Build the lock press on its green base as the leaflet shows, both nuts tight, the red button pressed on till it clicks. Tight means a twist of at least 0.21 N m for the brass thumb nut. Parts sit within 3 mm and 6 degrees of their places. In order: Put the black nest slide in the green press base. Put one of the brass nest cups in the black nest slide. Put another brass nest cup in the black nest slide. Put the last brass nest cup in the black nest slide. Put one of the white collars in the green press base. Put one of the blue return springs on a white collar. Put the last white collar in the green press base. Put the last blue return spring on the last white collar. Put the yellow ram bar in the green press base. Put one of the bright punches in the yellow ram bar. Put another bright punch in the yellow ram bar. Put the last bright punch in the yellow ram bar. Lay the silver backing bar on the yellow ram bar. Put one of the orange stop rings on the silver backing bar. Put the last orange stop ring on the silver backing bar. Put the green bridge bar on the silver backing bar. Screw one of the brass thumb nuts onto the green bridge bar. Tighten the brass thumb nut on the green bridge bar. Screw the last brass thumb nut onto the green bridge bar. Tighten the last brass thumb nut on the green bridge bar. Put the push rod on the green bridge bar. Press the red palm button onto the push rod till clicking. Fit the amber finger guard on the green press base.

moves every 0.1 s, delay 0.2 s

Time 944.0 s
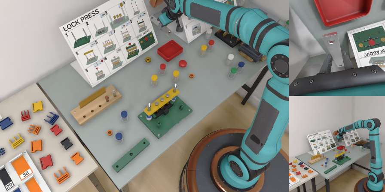C557 R525718494472589536421500438031

R518471438500498500500
R510472434500491500500
R502473430500481500500
R495475427500470500500
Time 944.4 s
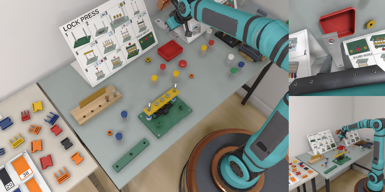C557 R532710477472589536422500438031

R490477425499462500500
R487477423499456500500
R485478422499452500500
R485480421499449500500
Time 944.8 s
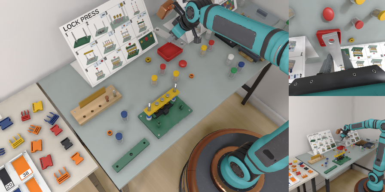C557 R532702456464589528440501420031

R486482420499448501500
R487486419499448501500
R489489419499449501500
R491492418499451501500
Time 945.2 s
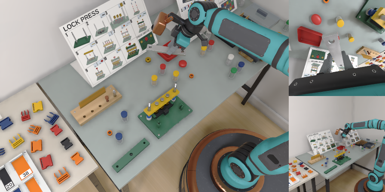C557 R528697434456589510481501402031

R492495419498454500500
R493499422498460500500
R494501428498468500500
R495502442499479500500
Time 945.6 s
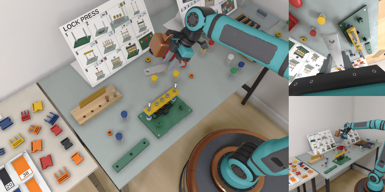C557 R524694406458589483539501408031

R496501458
R498500475
R499499488499498501500
hold
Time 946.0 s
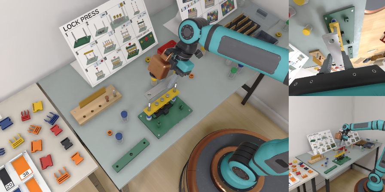C557 R522695387465590472563500423031

hold
hold
hold
hold
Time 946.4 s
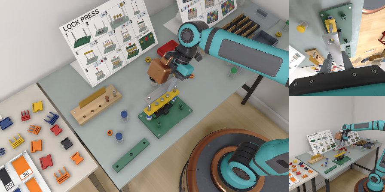C557 R521695384465589470565500424031

R501499500
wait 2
R501503500
R501507500
R502510500
R502512500
R502513499
R501515499
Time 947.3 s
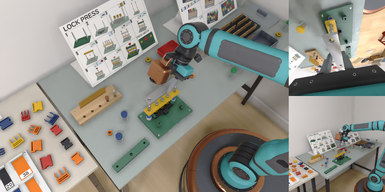C557 R521697384465589470565500424031

R501516499
R501516500
R501516500500500499500
R501515500
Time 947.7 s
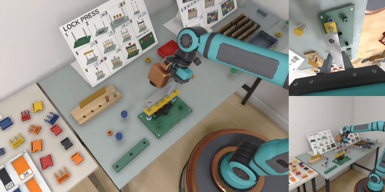C557 R522702384465589470565500424031

R501516500
R501516499
R501514500
R501510499
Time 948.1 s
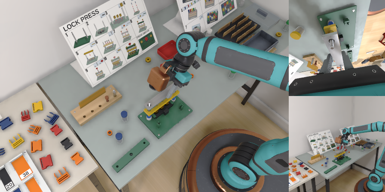C557 R522707384466589470565499424031

hold
hold
hold
R501501500501500500510
